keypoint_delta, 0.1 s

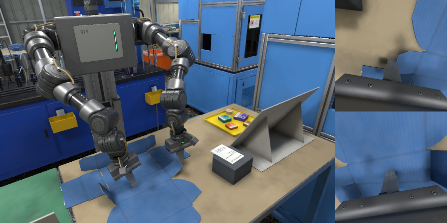R -157 617 655, 25 97 4, -82 24 -52, 0. L 32 611 771, 5 100 -5, -86 2 -52, 0. Base. Camera 633, -2 43 90, 100 4 0

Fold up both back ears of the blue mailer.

R500508500 L496485496499500500498500500 B500500500
